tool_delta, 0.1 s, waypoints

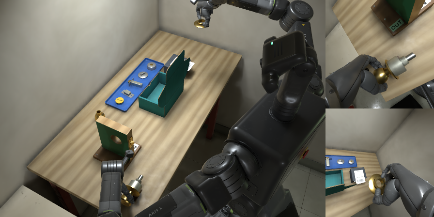R 176 749 1206, 0 100 0, -31 0 95, 22, tips 17 21 107, 17 71 108, 7 45 63, -10 43 56, -22 41 51. L -144 1098 528, 48 84 -26, 74 -55 -39, 47, tips 15 -15 124, 24 -77 126, 7 -78 126, -10 -40 66, -21 -40 59. Base. Camera 1939, 0 74 68, 100 0 0

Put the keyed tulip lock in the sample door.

R500501500500500499485t501504498i500495498m500500500r500499500l501499501 L501501500502500500494t500497500i500503500m500504500r500500500l500500500 B500500500
